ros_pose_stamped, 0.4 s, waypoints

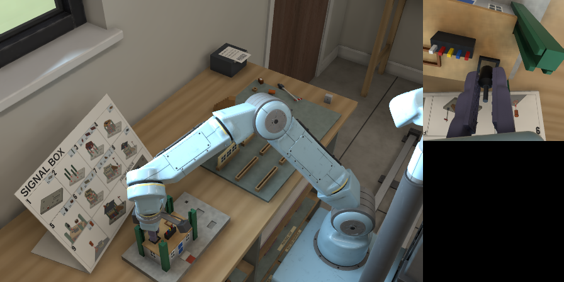R 443 400 109, 1 0 -100, -43 90 -1, 14. Base. Camera -74 863 1062, 43 -60 -68, -82 -58 0
pose: {position: {x: 0.4427, y: 0.4001, z: 0.1091}, orientation: {x: -0.221, y: 0.975, z: -0.002, w: 0.002}}
gripper: {position: 0.0143}
base: {forward: 0.0000, left: 0.0000, turn_left: 0.000}

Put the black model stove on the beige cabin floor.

pose: {position: {x: 0.4425, y: 0.4000, z: 0.0997}, orientation: {x: -0.221, y: 0.975, z: -0.002, w: 0.002}}
gripper: {position: 0.0081}
